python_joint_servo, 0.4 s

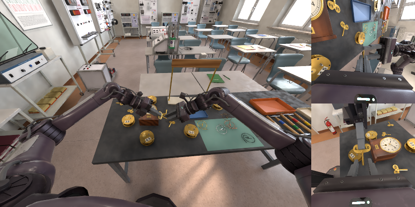R joints 70 29 -70 80 -65 22 -136, 523 41 159, -14 77 -62, 99 13 -6, 28. L joints 49 51 -45 97 -64 22 -48, 517 92 179, 7 -85 -53, 5 -52 85, 1. Torso joints 712. Base. Camera 137 20 628, 71 17 -68, 23 -97 0
right.servo_j([1.223, 0.513, -1.220, 1.397, -1.132, 0.385, -2.374])
right.gripper.move(0.028)
left.servo_j([0.855, 0.897, -0.793, 1.685, -1.125, 0.376, -0.831])
left.gripper.move(0.001)
torso.move(0.712)
base.move(0.000, 0.000, 0.000)

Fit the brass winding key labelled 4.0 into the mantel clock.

right.servo_j([1.270, 0.578, -1.208, 1.472, -1.174, 0.334, -2.330])
left.servo_j([0.983, 0.890, -0.837, 1.647, -1.248, 0.315, -0.802])
left.gripper.move(0.000)
